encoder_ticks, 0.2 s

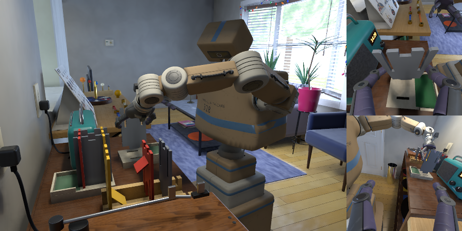R joints 5 68 19 140 -43 29 161, 315 -177 124, 22 95 -23, 97 -19 16, 126, tips 0 -74 146, 0 74 147. L joints 123 19 -130 64 1 61 -173, 530 47 128, -7 -78 -62, -100 8 0, 84, tips 0 54 146, 0 -46 147. Torso joints 297. Base. Camera 826 829 372, -49 -83 -25, -86 51 0
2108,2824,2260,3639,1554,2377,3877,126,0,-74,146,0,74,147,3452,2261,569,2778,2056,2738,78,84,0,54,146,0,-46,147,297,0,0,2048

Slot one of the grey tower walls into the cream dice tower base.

2106,2823,2260,3640,1554,2377,3876,126,0,-74,146,0,74,147,3403,2219,569,2672,2098,2823,72,69,0,36,146,0,-21,144,298,0,0,2048
